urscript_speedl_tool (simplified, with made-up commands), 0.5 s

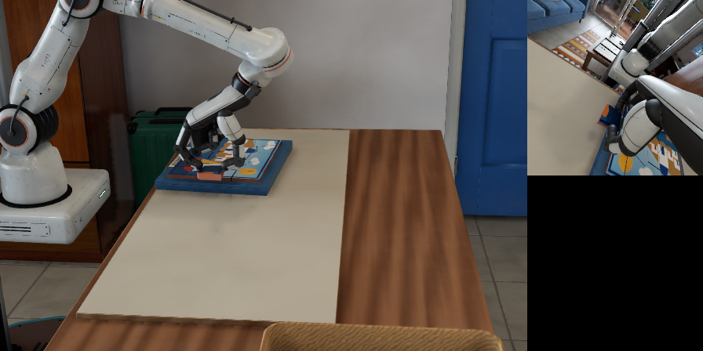R -131 623 1611, 1 100 -1, -98 1 20, 24, tips 23 35 156, 25 96 157, 9 64 89, -15 60 80, -31 60 72. Base. Camera 697, -1 37 93, 100 3 0

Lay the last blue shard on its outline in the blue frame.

speedl(in_tool([-0.219, 0.063, 0.000, 0.00, 0.02, -1.04]), a=5)
rq_move(238)
set_thumb([0.000, 0.000, 0.000])
set_index([0.000, 0.000, 0.000])
set_middle([0.000, 0.000, 0.000])
set_ring([0.000, 0.000, 0.000])
set_little([0.000, 0.000, 0.000])
set_base([0.000, 0.000, 0.000])
